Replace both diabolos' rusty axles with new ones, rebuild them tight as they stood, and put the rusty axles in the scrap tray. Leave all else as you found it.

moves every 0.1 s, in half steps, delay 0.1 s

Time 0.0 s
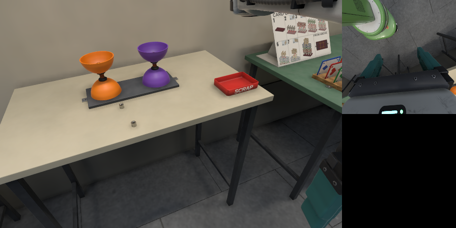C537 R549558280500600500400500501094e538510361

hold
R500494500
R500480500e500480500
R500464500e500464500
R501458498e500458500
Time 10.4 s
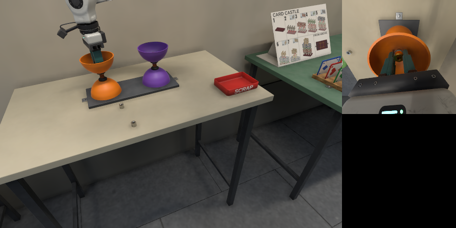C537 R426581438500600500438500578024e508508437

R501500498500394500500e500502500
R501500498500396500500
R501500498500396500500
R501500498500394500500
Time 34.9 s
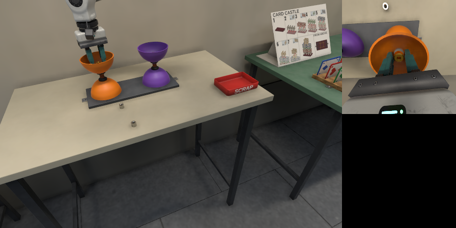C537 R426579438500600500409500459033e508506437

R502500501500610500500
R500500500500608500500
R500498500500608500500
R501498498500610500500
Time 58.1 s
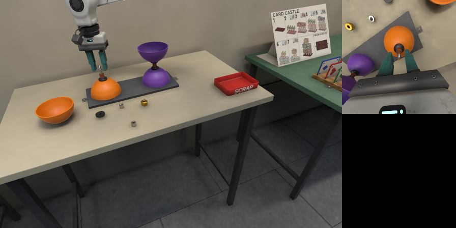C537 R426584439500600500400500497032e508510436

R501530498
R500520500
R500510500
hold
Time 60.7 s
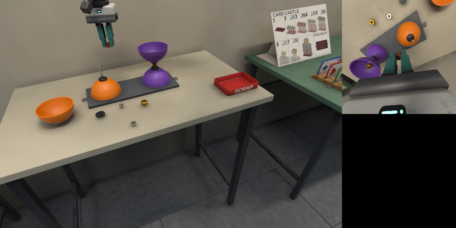C537 R442560440499600500400499497016e525498445

R613504507
R613512507
R614516505
R614520505
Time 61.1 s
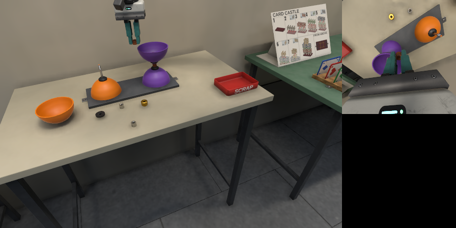C537 R466560441500600501400500497016e549499449

R611524506
R610528508e610518475
R609530506e609518468
R609530506e608514461
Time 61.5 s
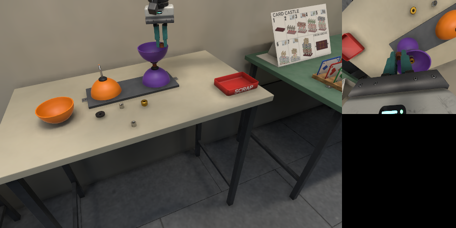C537 R491565443500600500400500497016e573501446

R609532507
R607534507
R605536506
R607538507
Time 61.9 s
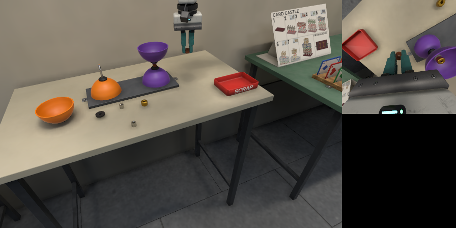C537 R514572445500600500400500497016e596504436

R605540506e586512431
R605542506
R603544505
R602546507
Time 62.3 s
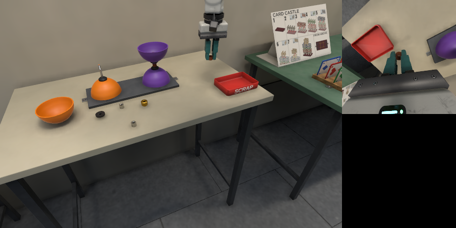C537 R537581446500600500400500497016e614506422

R600548508
R596550506e545512435
R588552505e536518440
R565546503
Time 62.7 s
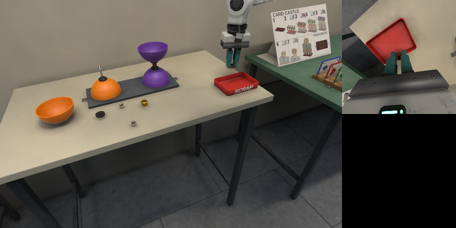C537 R558592448500600500400500497016e626507408

R538536504
R517520501
hold
hold
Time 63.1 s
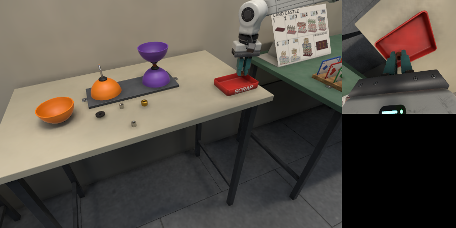C537 R568600448500600500400500497016e629510402

hold
hold
R501512498
R502526496
R501538498
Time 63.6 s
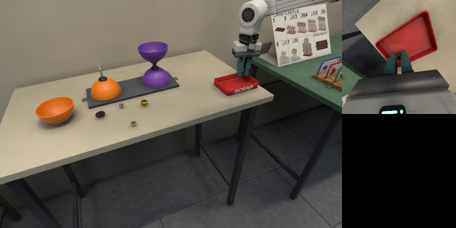C537 R568600448500600500400500497016e628510402

R500540500
R500534500
R501524498500500500513
R500512500
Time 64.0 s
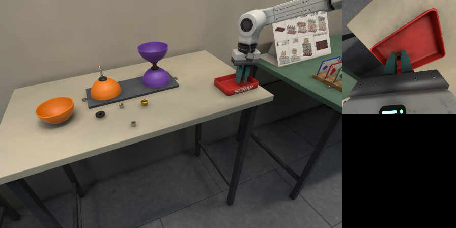C537 R568608448500600500400500497016e627514402

hold
R500500500
hold
hold
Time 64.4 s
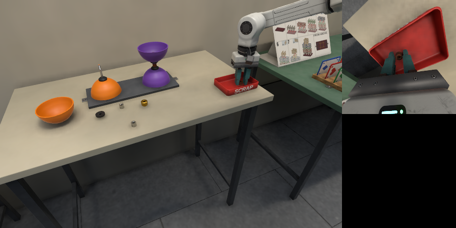C537 R568610448500600500400500497028e627515402

hold
hold
R500476500e507492494
R498452499500500500507e511480494
R487438501500498500500
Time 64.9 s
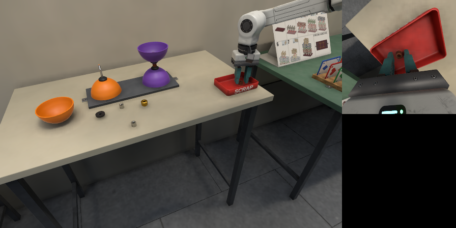C537 R568607448500600500400500497029e627515402

R469436501500496500500
R442438502500494500500
R418446502500492500500
R402458499500490500500e452496566
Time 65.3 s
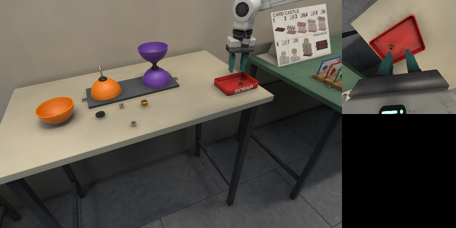C537 R559594448500600500400500493036e627508406

R398466498500490500500e445502567
R395474494500492500500e436510568
R393478489500492500500
R392482486500492500500
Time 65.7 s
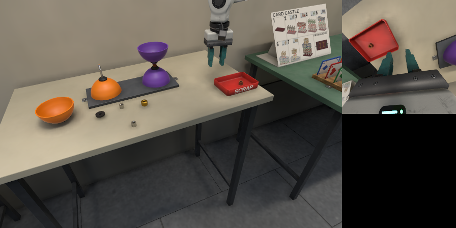C537 R537587447500600500401500487036e615508420

R395486485499492502500
R395492481499492502500e414516553
R394494478500490500500e409516551
R395496474500490500500e402516546
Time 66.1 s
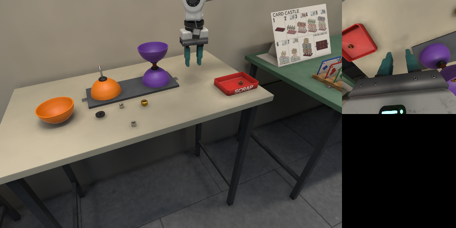C537 R514584443500600500402500480036e597510434

R396498473500492500500e403514540
R396500468502492501500e402514532
R398504465502492501500e398514526
R399506461500490500500e397514519
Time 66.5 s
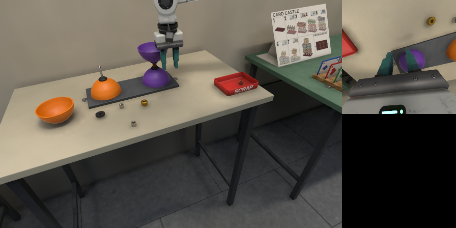C537 R491584437500600500403500474036e576513442

R400508459500490500500e396514512
R402512455499492502500e397516504
R404516454499492502500e399520496
R408522452502492501500
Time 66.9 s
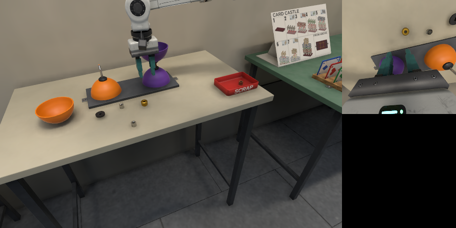C537 R470587428500600499405500468036e553516445

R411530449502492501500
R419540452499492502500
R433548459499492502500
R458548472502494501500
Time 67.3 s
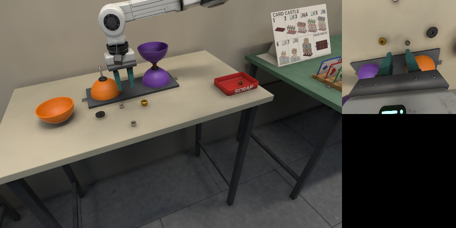C537 R452594418500600499407500462036e532520442

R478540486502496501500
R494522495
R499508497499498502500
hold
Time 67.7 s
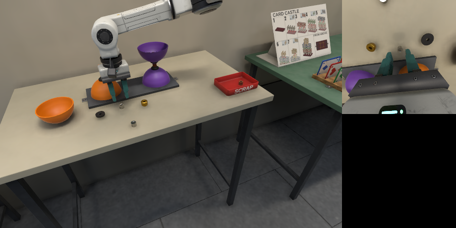C537 R447601414500600500408500460036e524524438

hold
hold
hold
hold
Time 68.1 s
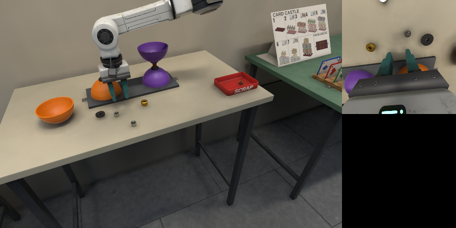C537 R447601414500600500409500459036e525524438

R500498500500498500500
R499498493500486500500
R498500486500472500500
R497500483500466500500e490500498
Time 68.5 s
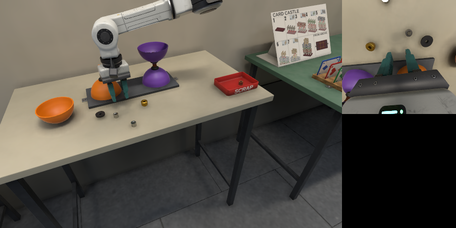C537 R447601414500600500412500453036e524524438

R497498483500466500500
R497498483500466500500
R497500483500464500500
R497500483500464500500
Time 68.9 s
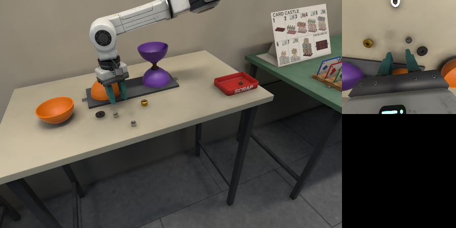C537 R446601410500600500427500432036e522523438

R497500483500466500500
R497498483500466500500
R497498483500464500500
R497500483500464500500
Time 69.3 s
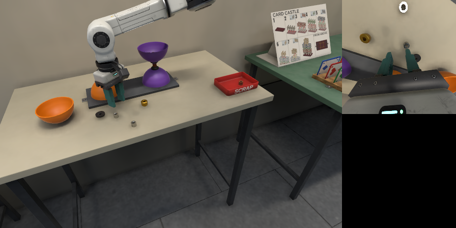C537 R445601406500600500447500415036e520521438

R497500483500468500500
R498500490500480500500
hold
hold
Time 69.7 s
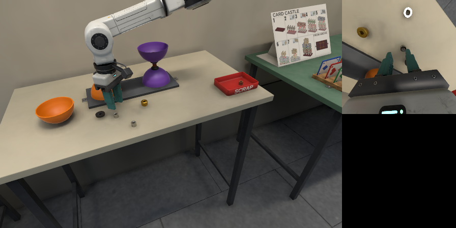C537 R445601404500600500465500406036e517520437

R500498500
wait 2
R498510490e497514492
R497520483
R497532483
R497538488
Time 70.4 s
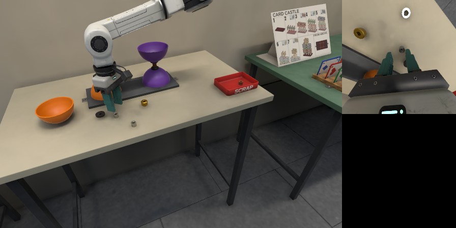C537 R445603402500600500465500407036e517522436

R499536493
R502526496
R500514500
hold
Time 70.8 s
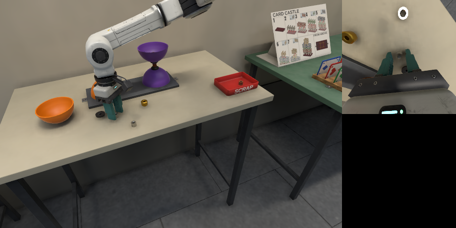C537 R444611400500600500464500407036e515526434

hold
R500498500500500500464
hold
hold
hold
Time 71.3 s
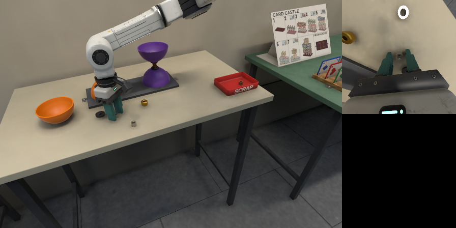C537 R444611400500600500464500407031e515526434

hold
hold
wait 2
R501496498
R500488500500502500500
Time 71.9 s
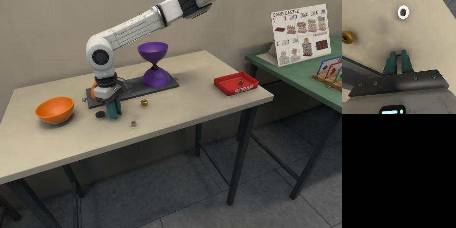C537 R444611400500600500464500407017e515526434

R499468502500514500500
R498448504500526500500
R498436505500532500500
R498432510500534500500e506480511
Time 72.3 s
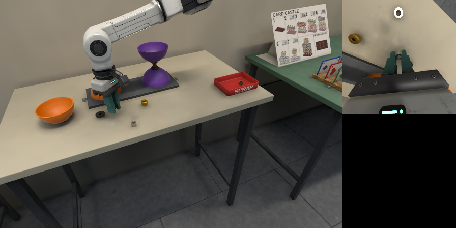C537 R444603401500600500453500412017e516523435

R494432517500536500500
R490434522500538500500
R485436528501536498500
R484440535501536498500
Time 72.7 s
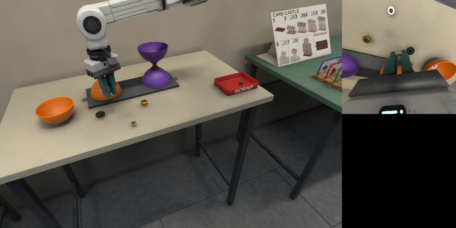C537 R442589405499600500431500428017e517518438

R481446542500536500500
R479452547500536500500
R476460553500536500500
R474466556500536500500
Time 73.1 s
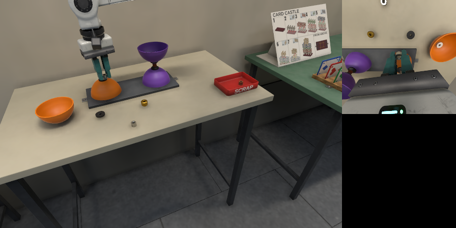C537 R438577414500600500414500449017e516512440

R471474559500538500500
R470480561500538500500
R471488564502536501500
R472496562502534501500
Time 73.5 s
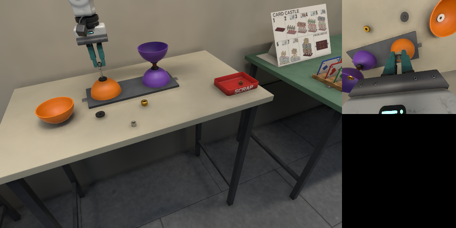C537 R432572427501600500403500475017e513508439

R475504555502532501500
R479510546502528501500
R488514527499516502500
R496514509
